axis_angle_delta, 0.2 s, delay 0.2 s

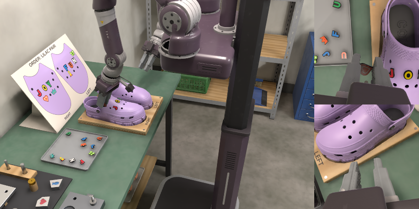R 329 -182 141, 28 65 -70, 94 -33 7, 24. L 383 151 147, 34 2 -94, -20 -98 -9, 21. Base. Camera -174 1099 903, 26 -77 -58, -95 -31 -1

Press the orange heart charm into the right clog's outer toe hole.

right position: 0.0 0.0 0.0; rotation: -0.67 -0.69 -0.27 0.1
left position: -2.8 -3.3 0.5; rotation: 0.31 0.03 -0.95 46.9; gripper: 0.0
base: 0.0 0.0 0.0
